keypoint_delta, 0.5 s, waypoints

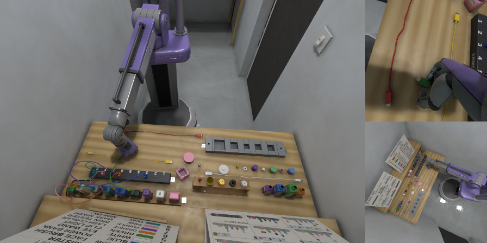R -318 884 429, -46 79 41, 70 61 -37, 9, tips 17 25 105, 18 65 103, 7 34 79, -8 30 72, -18 31 63. Base. Camera 891, -2 83 55, 100 2 0

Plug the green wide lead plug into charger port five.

R504502498494495504503504499t500501500i498513503m500502507r500502505l500501505 B500500500
